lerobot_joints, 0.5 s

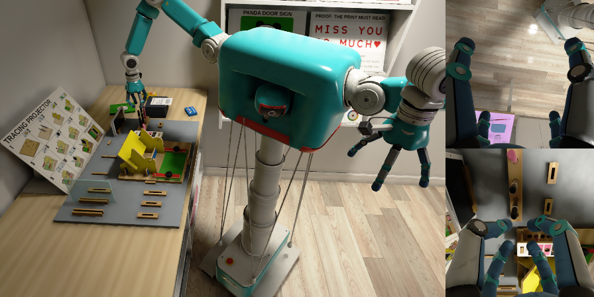R joints -1 122 -61 107 125 -30 -103, 168 -646 182, -1 0 -100, 16 99 -1, 30, tips 0 -22 123, 21 0 123, 0 22 123, -21 0 123. L joints 10 110 19 127 -56 99 -45, 265 390 464, 0 0 -100, 0 -100 0, 126, tips 0 73 123, 73 0 123, 0 -73 123, -73 0 123. Torso joints 599. Base. Camera 829 377 862, -61 -47 -63, -62 78 2
{"right_j1.pos": -1.2, "right_j2.pos": 121.7, "right_j3.pos": -60.6, "right_j4.pos": 106.9, "right_j5.pos": 124.6, "right_j6.pos": -29.6, "right_j7.pos": -103.1, "right_grip.pos": 24, "right_thumb_x.pos": 0.0, "right_thumb_y.pos": -21.7, "right_thumb_z.pos": 123.1, "right_index_x.pos": 21.4, "right_index_y.pos": 0.0, "right_index_z.pos": 123.0, "right_middle_x.pos": 0.0, "right_middle_y.pos": 21.9, "right_middle_z.pos": 123.0, "right_ring_x.pos": -21.4, "right_ring_y.pos": 0.0, "right_ring_z.pos": 123.0, "left_j1.pos": 9.8, "left_j2.pos": 109.9, "left_j3.pos": 19.0, "left_j4.pos": 127.2, "left_j5.pos": -56.4, "left_j6.pos": 99.0, "left_j7.pos": -45.3, "left_grip.pos": 100, "left_thumb_x.pos": 0.0, "left_thumb_y.pos": 72.7, "left_thumb_z.pos": 123.1, "left_index_x.pos": 72.8, "left_index_y.pos": 0.0, "left_index_z.pos": 123.1, "left_middle_x.pos": 0.0, "left_middle_y.pos": -72.8, "left_middle_z.pos": 123.1, "left_ring_x.pos": -72.8, "left_ring_y.pos": 0.0, "left_ring_z.pos": 123.1, "t1.pos": 599.0, "forward.pos": 0.0, "left.pos": 0.0, "turn_left.pos": 0.0}

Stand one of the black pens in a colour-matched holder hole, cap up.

{"right_j1.pos": -0.5, "right_j2.pos": 120.9, "right_j3.pos": -61.7, "right_j4.pos": 104.8, "right_j5.pos": 126.3, "right_j6.pos": -30.3, "right_j7.pos": -106.0, "right_grip.pos": 24, "right_thumb_x.pos": 0.0, "right_thumb_y.pos": -21.8, "right_thumb_z.pos": 123.1, "right_index_x.pos": 21.5, "right_index_y.pos": 0.0, "right_index_z.pos": 123.0, "right_middle_x.pos": 0.0, "right_middle_y.pos": 22.5, "right_middle_z.pos": 122.9, "right_ring_x.pos": -22.3, "right_ring_y.pos": 0.0, "right_ring_z.pos": 123.3, "left_j1.pos": 9.8, "left_j2.pos": 110.0, "left_j3.pos": 19.0, "left_j4.pos": 127.2, "left_j5.pos": -56.4, "left_j6.pos": 99.0, "left_j7.pos": -45.3, "left_grip.pos": 100, "left_thumb_x.pos": 0.0, "left_thumb_y.pos": 72.7, "left_thumb_z.pos": 123.1, "left_index_x.pos": 72.8, "left_index_y.pos": 0.0, "left_index_z.pos": 123.1, "left_middle_x.pos": 0.0, "left_middle_y.pos": -72.8, "left_middle_z.pos": 123.1, "left_ring_x.pos": -72.8, "left_ring_y.pos": 0.0, "left_ring_z.pos": 123.1, "t1.pos": 599.1, "forward.pos": 0.0, "left.pos": -0.1, "turn_left.pos": 0.0}
